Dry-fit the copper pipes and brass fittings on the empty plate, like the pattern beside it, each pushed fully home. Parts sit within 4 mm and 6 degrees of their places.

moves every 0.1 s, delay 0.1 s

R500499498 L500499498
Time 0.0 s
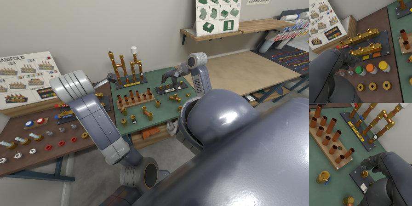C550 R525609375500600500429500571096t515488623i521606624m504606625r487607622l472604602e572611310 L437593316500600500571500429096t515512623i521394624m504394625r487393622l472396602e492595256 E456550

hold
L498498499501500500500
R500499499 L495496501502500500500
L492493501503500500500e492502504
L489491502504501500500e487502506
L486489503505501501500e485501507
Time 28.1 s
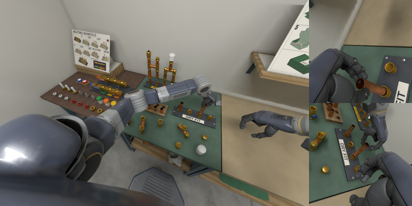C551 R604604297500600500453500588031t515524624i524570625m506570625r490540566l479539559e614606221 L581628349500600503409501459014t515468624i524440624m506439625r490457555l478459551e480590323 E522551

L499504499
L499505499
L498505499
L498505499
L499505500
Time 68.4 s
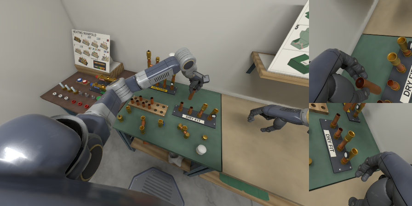C551 R618605305500600500459500591039t515519624i524573625m506573625r490541565l478539560e621596219 L560603355499600500414499449014t515467624i524439625m506438625r490457556l478458551e465580330 E522551

L553499480501504499500t501483494i499508497e548489490
L550500481501504499500e544488487
L543504484500504499500m499510496
L533510487500503499500
L523513491501502499500
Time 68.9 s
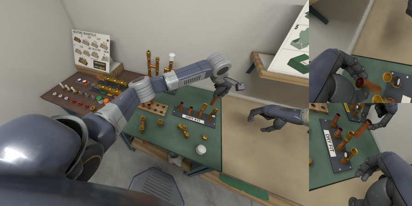C551 R618605305500600500459500591039t515519624i524573625m506573625r490541565l478539560e621596219 L591604344500600499409500458013t515467623i524439625m506438625r490457556l478458551e493573323 E522551

L514512495
L507507497t501486495i498506498m500509496
L502503498t501489497i499504499m500507497
hold
R499499499
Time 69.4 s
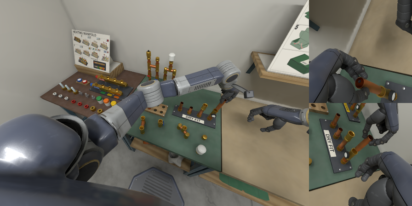C551 R618605305500600500459500591039t515519624i524573625m506573625r490541565l478539560e621596219 L598609342500600500409500459014t515467624i524439625m506438625r490457556l478458551e497574321 E522551

hold
hold
hold
R497499500 L497499500
L496499500
hold
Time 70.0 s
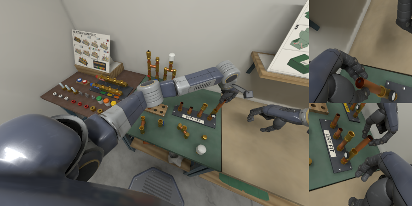C551 R618605305500600500459500591039t515519624i524573625m506573625r490541565l478539560e621596219 L597609343501600500409501459014t515468624i524439625m506438625r490457556l478458551e497574321 E522551

hold
L499499499500501500500
hold
L499500499
L498502499
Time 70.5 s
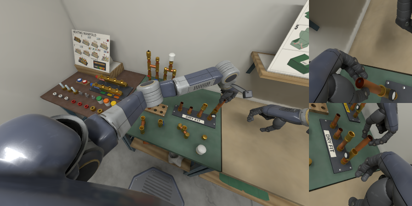C551 R618605305500600500459500591039t515519624i524573625m506573625r490541565l478539560e621596220 L597609343501600500409501459014t515468624i524439625m506438625r490457556l478458551e497575321 E522551

L498503499500499499500
L498503499
L498504498
L498504498
L499504499
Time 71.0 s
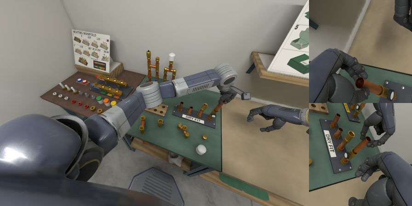C551 R618605305500600500459500591039t515519624i524573625m506573625r490541565l478539560e621596220 L597612342501600500409501459014t515468624i524439625m506438625r490457556l478458551e496576321 E522551

L499504500
L498504499
L498505499
L499505499
L499505499
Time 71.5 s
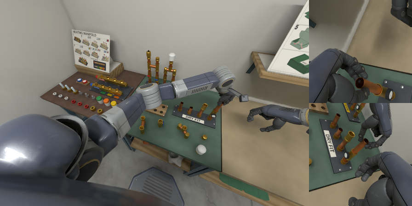C551 R618605305500600500459500591039t515519624i524573625m506573625r490541565l478539560e621596220 L597615342501600500409501459014t515468624i524439625m506438625r490457556l478458551e496578321 E522551

L498504499
L498504499
L498505499
L499505499
hold
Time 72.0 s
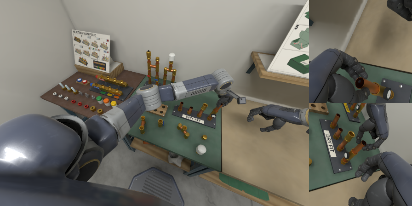C551 R618605305500600500459500591039t515519624i524573625m506573625r490541565l478539560e621596220 L597618342501600500409501459014t515468624i524439625m506438625r490457556l478458551e496580320 E522551

hold
L498500500
hold
Lt500491497i499504499m500505498
Lt500497499i500501499m500502499
L498499499t500501500i500499500m500499500
Lt500502500i500498500m500498500
L499497499t500503500i500497500m500497500
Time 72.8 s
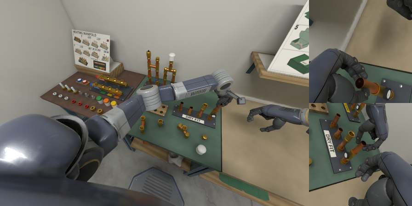C551 R618605305500600500459500591039t515519624i524573625m506573625r490541565l478539560e621596220 L597618342501600500409501459016t515469624i524438625m506437625r490457556l478458551e496580320 E522551

L499494499t500504500i500496500m500496500
L499490499t500506500i500494500m500494500r500500503l500500502e501492502
L497484500r500503506l501502505
R498499499 L495478501r500501504l501503505
R494499500500499500500 L489482502m501499500r500502506l501502505
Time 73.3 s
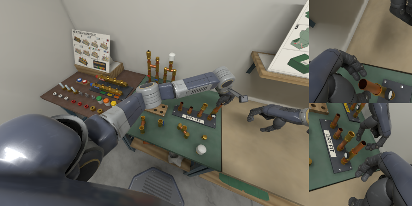C551 R618605305500600500459500591039t515519624i524573625m506573625r490541565l478539560e621596220 L597612343501600500409501459029t515475624i524431625m506430625r490459560l478459554e495576322 E522551

R488499502500497500500 L480489505r500501505l500500503
R478499505500493500500e501498506 L469494510500499500500r500502503l500500503
R468499507500490500500 L459498514500498500500i500499500r500500502
R457499510500486499500 L451500516
R448500512500483500500 L445500518499499500500e454511511
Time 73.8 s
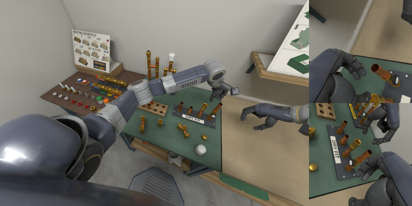C551 R606605308500600500448500586039t515519624i524573625m506573625r490541565l478539560e621596225 L581609348501600501410502457031t515476624i524430625m507430625r490460565l478461559e479580328 E522551

R443499513500482500500 L442499519499498501500e452509508
R442499514501482500500 L442499519500498501500e454509504
R442499514501481500500 L442499519
R442500513500481500500e494493537 L442500519500499501500
R442502513500481500500e491493539 L442500520499498501500
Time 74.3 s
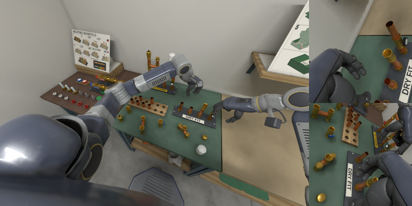C551 R575605315500600500421500562039t515519624i524573625m506573625r490541565l478539560e619594242 L550608358501600501411501455031t515476624i524430625m507430625r490460566l478461559e452586328 E522551

R442506514500481501500e486496540 L442500519499498500500
R442514514500481501500e481500538 L442500519500498500500
R443522513501482500500e477503535 L443501519500498501500
R445531512501483500500e474507531 L443508519
R448537512500483501500e472509528 L443516519500499501500
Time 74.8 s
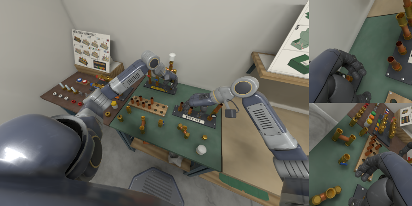C551 R543613322500600500405500530039t515519624i524573625m506573625r490541565l478539560e608594263 L518609369501600500413501451031t515476624i524430625m507430625r490460566l478461559e431591320 E522551

R451540512500484501500 L445524518500498500500
R453541511501485500500 L448531517500498500500
R458537509501486500500 L450537517500498501500e483515479
R465530508501488500500 L453540516e487513481
R476521505501492501500 L460537513500499501500e492512484
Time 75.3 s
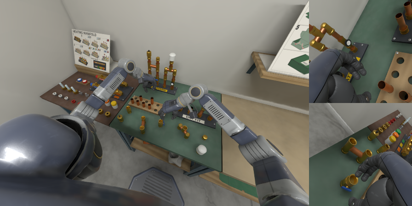C551 R519633328500600499400500503039t515519624i524573625m506573625r490541566l478539560e594597274 L490624378501600500414501449031t515476624i524430625m507430625r490460566l478461559e421599310 E522551

R486513502501495501500 L468530510e496509488
R494506500 L478521506e498505493
L487512503500499500500
R501499499 L494505501
hold
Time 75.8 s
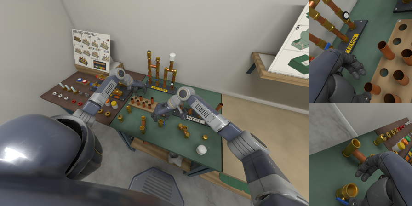C551 R511640330500600500400500494039t515519624i524573625m506573625r490541566l478539560e587598277 L474639383500600500415500447031t515476624i524430625m507430625r490460566l478461559e419604303 E522551

hold
hold
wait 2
R502499498 L503498498
hold
L502499498
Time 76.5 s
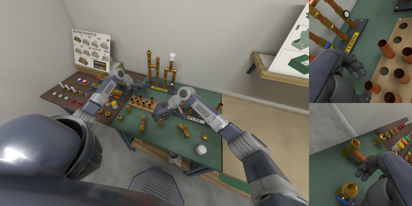C551 R512639330500600500400500494039t515519624i524573625m506573625r490541566l478539560e588598277 L474639383500600500415500447031t515476624i524430625m507430625r490460566l478461559e419604303 E522551

hold
hold
R501500499
R501501499
R501503499
R501507499
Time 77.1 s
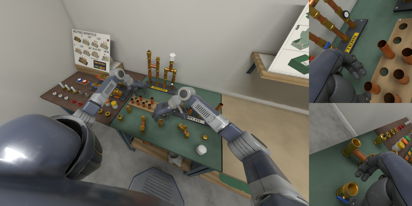C551 R512640330500600500400500494039t515519624i524573625m506573625r490541566l478539560e587598277 L474639383500600500415500447031t515476624i524430625m507430625r490460566l478461559e419604303 E522551

R501511499
R500512499
R500511498
R501508498
R501505499
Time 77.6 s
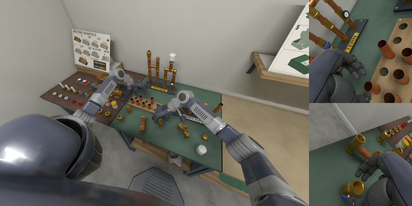C551 R512646330500600500400500494039t515519624i524573625m506573625r490541566l478539560e586601275 L474639383500600500415500447031t515476624i524430625m507430625r490460566l478461559e419604303 E522551

hold
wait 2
Rt500509500i500492500m500492500
Rt500503500i499499500m500499500
Rt501510498i499496499m500496499r500500499l501500499
Rt500505500i500495500m500495500r500500501l501500500
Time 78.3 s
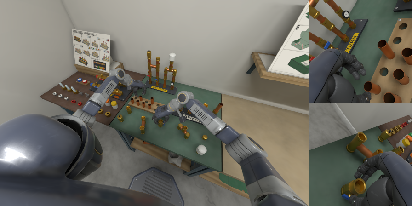C551 R512647330500600500400500494030t515524625i524570625m506570625r490541565l478539560e586601275 L474639383500600500415500447031t515476624i524430625m507430625r490460566l478461559e419604303 E522551

Rt500504500i500496500m500496500
Rt500496501i500500501m500496501
Rt500505499i499499499m500499499r499500500
Rt501513496i499495498m500496498r500500497l500500498
Rt501517495i499492498m500494497
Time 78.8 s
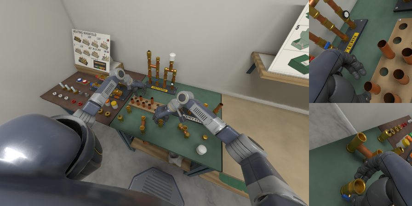C551 R512647330500600500400500494026t515526625i523568626m506566626r490541566l479539560e586601275 L474639383500600500415500447031t515476624i524430625m507430625r490460566l478461559e419604303 E522551

Rt501512497i500494499m500494498r500500497l501500497
R500498499i500493499m500493498r500500497l501500497
R500496499
R501493499500501500500i499493498r500500497l500500498
R503488499500503500500t501512497r500500497l500500498
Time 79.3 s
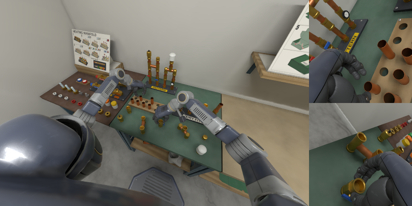C551 R512646330500600500400500494023t515528624i524566625m507566625r490540562l479539556e586601275 L474639383500600500415500447031t515476624i524430625m507430625r490460566l478461559e419604303 E522551

R506483501500506500500e508493500
R510478503500510500500r500501497l500501498e512492499
R516476505500516500500t501515496i499493498l500501498e515495495
R520475508500521500500t502517495i499492498m499493497e517496492
R523475509500524500500t502518495i499491498m499492497r499501498l500501499e517496490
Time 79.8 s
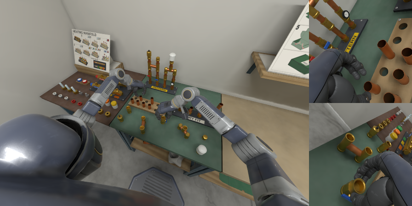C551 R517637332500600500401500511023t515528624i524566625m507566625r491541558l479540553e592598274 L474639383500600500415500447031t515476624i524430625m507430625r490460566l478461559e419604303 E522551

R525477510500526500500l500501499e517496489
R526480510500528500500t502519494i498489497m500491497r499501499e515496490
R526484510500528500500r500502499e513497490
R526489510500528500500e511499491
R526493510500528500500
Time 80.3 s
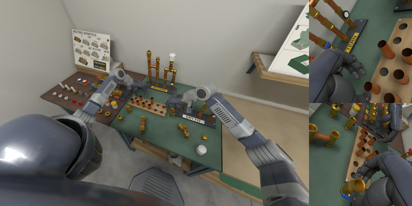C551 R532625339500600500422500562021t515529624i524567625m506565625r490543556l478541551e602597268 L474640383500600500415500447031t515476624i524430625m507430625r490460566l478461559e419604303 E522551

R526496510500527500500
R526498510500527500500
R526499511500528500500
R526499511500528499500
R526499510500528499500e500499501
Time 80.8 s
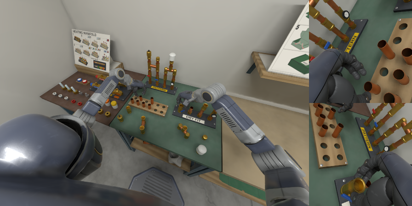C551 R546624346500600500465500594021t515529624i524567625m506565625r490543556l478541551e603598265 L474639383500600500415500447031t515476624i524430625m507430625r490460566l478461559e419604303 E522551

R526499510501528500500e499498502
R526499510501527500500e497498504
R524499510500526500500e496497507
R522499509500524500500
R518498507500520499500
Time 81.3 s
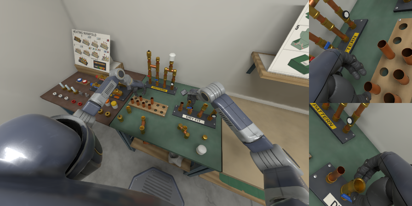C551 R560624353500600500516500599021t515529624i524567625m506565625r490543556l478541551e602597267 L474639383500600500415500447031t515476624i524430625m507430625r490460566l478461559e419604303 E522551

R513498504500514499500
R509499502500509500500
R505499500500505500500
hold
R500499499
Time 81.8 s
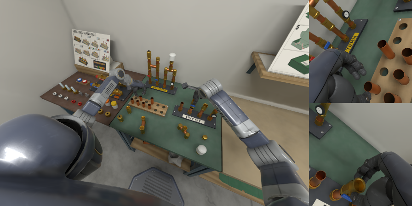C551 R565624355500600500536500593021t515529624i524567625m506565625r490543556l478541551e600596269 L474639383500600500415500447031t515476624i524430625m507430625r490460566l478461559e419604303 E522551

hold
hold
R501500498 L500500499
R501501498501499500500 L500502499
R501502498 L501504499
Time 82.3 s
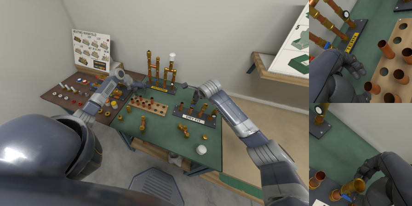C551 R565624355501600500536500593021t515529624i524567625m506565625r490543556l478541551e600597269 L474640383500600500415500447031t515476624i524430625m507430625r490460566l478461559e419604303 E522551

R501502498501500501500 L501504499
R501502498 L500504499
R501502498501500501500 L500504498
R501502498 L500504498
R501502498502499500500 L500504499
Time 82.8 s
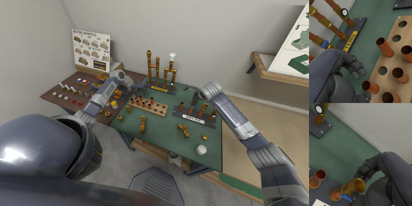C551 R566626355499600501535499594021t515529624i524567625m506565625r490543556l478541551e601598267 L474642383500600500415500447031t515476624i524430625m507430625r490460566l478461559e419605303 E522551

R501503499 L500504499
R500504499 L501504499
R500505498 L500504499
R500505498 L500504498
R501504499t501518494i498488496m500493497 L500504498
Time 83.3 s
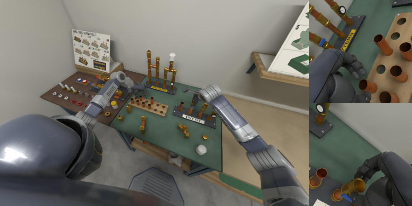C551 R566629355499600503534497594021t515529624i524567625m506565625r490543556l478541551e601600265 L474645383500600500415500447031t515476624i524430625m507430625r490460566l478461559e420606302 E522551

R501504499 L501504499
R500505499 L501503499
R500505499
R500504499
R500504498
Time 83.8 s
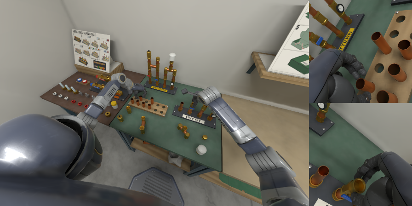C551 R566632355499600503534498594021t515529624i524566625m506565625r490543556l478541551e600602264 L474647383500600500415500447031t515476624i524430625m507430625r490460566l478461559e421607302 E522551

R500503498
Re502497501
R501501499
hold
hold
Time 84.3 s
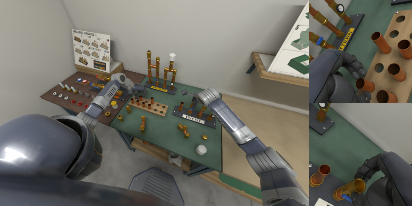C551 R566633355499600503534497594021t515529624i524566625m506564624r490543556l478541551e601601264 L474647383500600500415500447031t515476624i524430625m507430625r490460566l478461559e421607302 E522551

R500499499
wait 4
Rm500494499
hold
hold
Rt501513497i499492498m500495499 Lt500497500i500503500m500505500
Rt500504499i500498499m500499499 Lt500490500i500510500m500511500
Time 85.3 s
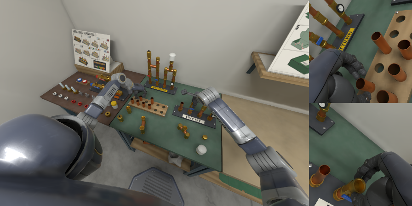C551 R566633355499600503534498594021t515529624i524566625m506565625r490543556l478541551e601601264 L474647383500600500415500447031t515476624i524430625m507430625r490460566l478461559e421607302 E522551

Rt500499500i500501500m500501500 Li500510500
Rt500498500i500502500m500503500 Lt501496500i499501500m500501499
Rt500497500i500503500m500504500 Lt501490497i499502499m499503498r500500497l501500498
Rt500496500i500504500m500505500 Lt502483494i499505498m499507496
Rt500493500i500507500m500507500r500499502l500499504 Li499508497m499509496r500500497l501500497
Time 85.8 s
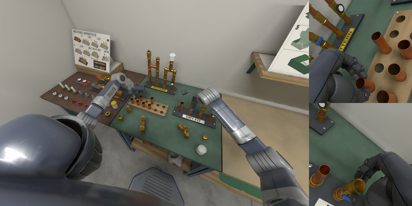C551 R566633355499600503534497594027t514526624i524568625m506568625r490543556l478541551e601601264 L474647383500600500415500447017t515469624i523436625m506436625r490460565l478461559e421607302 E522551

Ri500505500r500498506l500499503 Lt500488497i499507498m500509497r500500497
Rr500498504l501498506 Lt500492498i499505499m500508498l501500498
Rr500498506l501499504 Lm500507498r500500497l500500498
R500498499t501499500r500499505l500500503 L500498499t500490497r500500497l500500498
R501495499r500499505l500500502 L500495499l500500498
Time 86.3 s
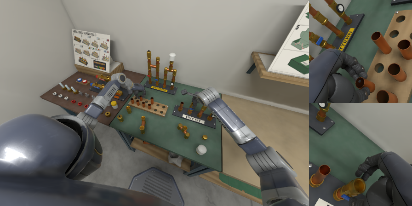C551 R566633355499600503534497594040t514519624i524575625m506574625r490541562l479539557e601601264 L474647383500600500415500447014t515467624i524438625m506438625r490460560l479460555e421607302 E522551

R501489498r500500502l500500502 L501489499r500499497l500499498
R500483497r500500501 L502481498
R498480494500501500500 L505472497
R494484486500502501500 L512463495t499490497r500499499l500499499
R490491478499503500500 L521457492500501500500
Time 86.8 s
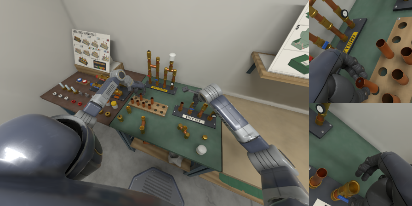C551 R565625353499600503535497594040t515519624i524575625m506575625r490540566l478539559e601599265 L476637383500600500415500447014t515467624i524438625m506438625r490459557l479459552e419603304 E522551

R485498467499504500500e500506495 L531454488500502500500e502481518
R479503458499505500500e498511491 L540455485r499499499l500499499e507479522
R477511452499506500500e494517488 L546461483500502500500e514481523
R476518452499507499500e491520486 L551468482500502500500e520484523
R479525458498506499500e490521484 L553477481500502500500e525487521
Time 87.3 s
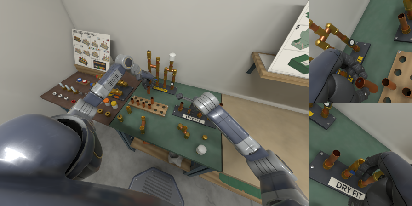C551 R556626335499600502543498590040t515519624i524575625m506575625r490540566l478540559e601605261 L494616377500600500414500450014t515467624i524438625m506438625r490458556l478458551e422595313 E522551

R483526466498504500500e491519484 L554485481e527489519
R489520477499503500500 L555493481500502500500e530492517
R494512487 L554497481500502500500e532494515
R497506494 L554499481500502499500e534494513
R499501497 L554499480500502499500e536493511
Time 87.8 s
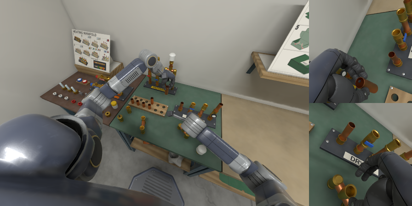C551 R548638319500600501550499587040t515519624i524575625m506575625r490540566l478540559e596613254 L527609367500600499412499453014t515467624i524438625m506438625r490458556l478458551e441588326 E522551

L554500480500502500500e539492509
L554499481501502500500e541492507
L553499481501502499500t500489496r500499500e542491505
L553499481500502499500t500487496i499506498m500508497e543490502
L551499481t500485495m500509496e544489499
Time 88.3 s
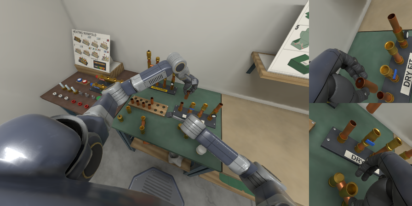C551 R548638318500600500549500587040t515519624i524575625m506575625r490540566l478540559e596614254 L557609357500600499410500457014t515467623i524438625m506438625r490457556l478458551e464583329 E522551

L548499482500502500500t500484495i499507498e542489496
L540499485t500483495i499508498m500510496
L530499488501501499500
L519499492t500486496i499506498m500509497
L511499495t500489496i499504498m499508497
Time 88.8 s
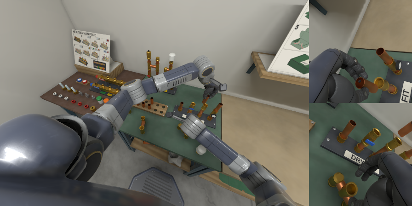C551 R548638318500600500549500587040t515519624i524575625m506575625r490540566l478540559e596614254 L580609349500600499409500459014t514467624i524439625m507438625r490457556l478458551e482579327 E522551

hold
L500499499i499504499
Lt501489497
hold
hold
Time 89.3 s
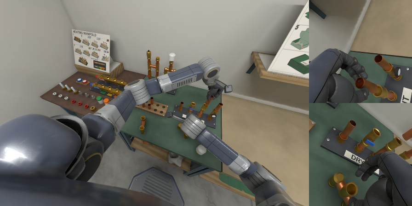C551 R548638318500600500549500587040t515519624i524575625m506575625r490540566l478540559e596614254 L582609349500600500409500459014t514468624i524439625m506438625r490457556l478458551e483578327 E522551

hold
R499500500 L498500500
R498500500 L497500500
hold
hold
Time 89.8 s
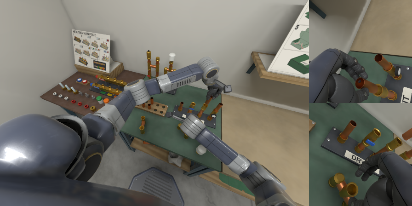C551 R548638319500600500549500587040t515519624i524575625m506575625r490540566l478540559e596614254 L581609349500600500409500459014t514468624i524439625m506438625r490457556l478458551e483579327 E522551

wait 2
R499502499 L499501499
R499504499 L499503499
R499505499 L499504499499500499500
R499505499 L498504499
R500505499 L498504499
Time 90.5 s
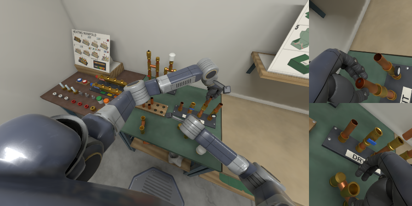C551 R547640319500600500549500587040t515519624i524575625m506575625r490540566l478540559e595614253 L581611349501600499409500459014t514468624i524439625m506438625r490457556l478458551e482580327 E522551

R500505499 L499503499
R499505500 L499504499
R499505500 L499505499
R499505499 L499505499
R499505499 L499505499
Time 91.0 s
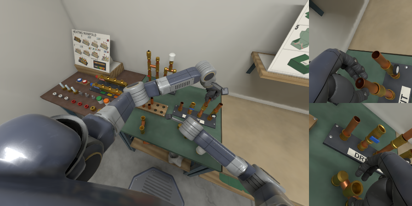C551 R548643319500600500549500587040t515519624i524575625m506575625r490540566l478540559e595615251 L581613349501600499409500459014t514468624i524439625m506438625r490457556l478458551e482582326 E522551

R499505499 L500505499
R500505499 L500505499
L499505498
L499504499
L499504499t502488496
